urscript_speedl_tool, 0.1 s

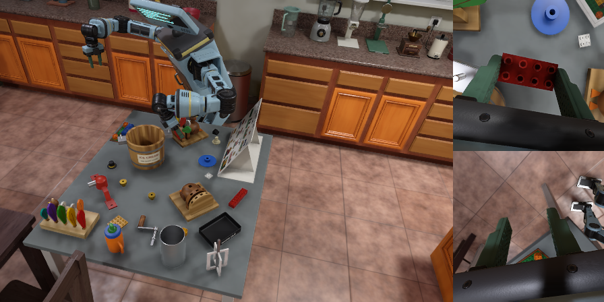R -733 919 1901, 0 100 1, 70 0 72, 44. L -174 992 1352, 38 90 20, 47 1 -88, 63. Base. Camera 1202, 4 63 78, 100 -7 0

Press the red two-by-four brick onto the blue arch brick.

speedl(in_tool([0.000, 0.000, 0.000, 0.00, 0.00, 0.00]), a=5) # right
rq_move(154) # right
speedl(in_tool([0.030, -0.097, -0.070, -0.06, -0.04, 0.18]), a=5) # left
rq_move(133) # left
set_base([0.000, 0.000, 0.00])
